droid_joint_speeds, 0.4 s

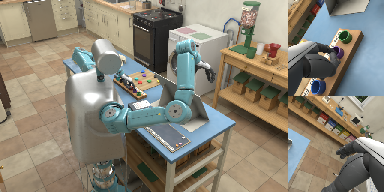R joints 114 38 -55 90 75 -113 44, 489 -231 487, 0 0 -100, 100 0 0, 96, tips 15 -12 123, 21 106 124, 4 106 125. L joints 77 104 -100 107 91 -33 -9, 330 521 52, -12 2 -99, -98 17 13, 0, tips 33 -78 94, 29 -110 122, 6 -40 64. Torso joints 370. Base. Camera -134 -1122 1090, 29 79 -55, 94 -35 0

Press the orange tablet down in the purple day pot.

[0.00, 0.00, 0.00, 0.00, 0.00, 0.00, 0.00, 0.00, 0.000, 0.000, 0.000, 0.000, 0.000, 0.000, 0.000, 0.000, 0.000, -0.02, -0.02, -0.03, -0.04, 0.03, 0.04, -0.04, 1.00, 0.000, 0.000, 0.000, 0.000, 0.000, 0.000, 0.000, 0.000, 0.000, 0.000, 0.000, 0.000, 0.000]
